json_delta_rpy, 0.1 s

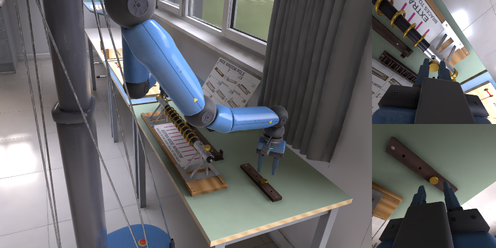R 559 -38 82, 0 0 -100, 91 -41 0, 42. L 207 482 178, 0 0 -100, -79 61 0, 24. Base. Camera 112 -982 781, 12 88 -46, 99 -12 4

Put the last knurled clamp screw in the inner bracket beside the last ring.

{"right": {"position": {"x": 0.0, "y": 0.2, "z": -10.3}}, "left": {"grip": 0.17}}
